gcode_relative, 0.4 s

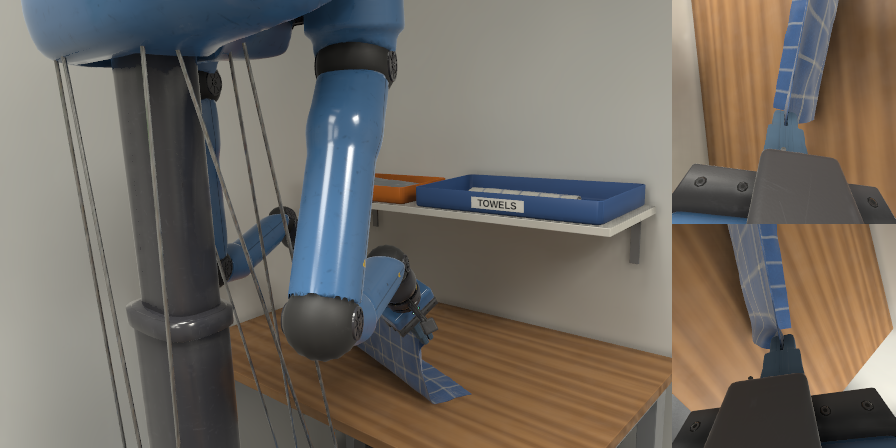R 328 -136 159, 60 11 -79, 78 -29 55, 2. L 455 214 159, 38 -50 -78, -78 28 -56, 2. Camera -565 -805 623, 69 69 -20, 70 -71 -5

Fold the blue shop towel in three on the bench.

T1 G91 G1 X-38.9 Y14.9 Z-47.7 A1.7 B4.4 C-0.1 S0.0
T2 G91 G1 X-38.8 Y14.6 Z-47.0 A2.4 B6.8 C0.1 S0.0
